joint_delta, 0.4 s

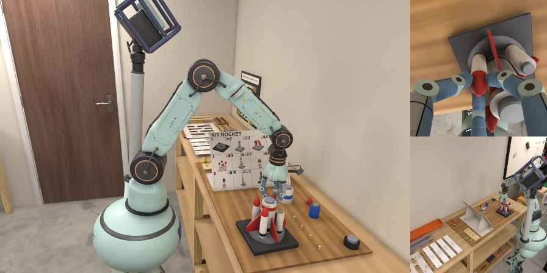R joints 13 20 108 2 47 120, 447 -100 1022, 1 1 -100, -70 -72 -1, 19, tips 0 -17 147, 16 9 146, -15 9 146. Torso joints 310. Base. Camera -32 -922 1595, 23 91 -34, 97 -23 2

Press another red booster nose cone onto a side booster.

R500507502500491500484t500512494i487491493m511493493 B500500500
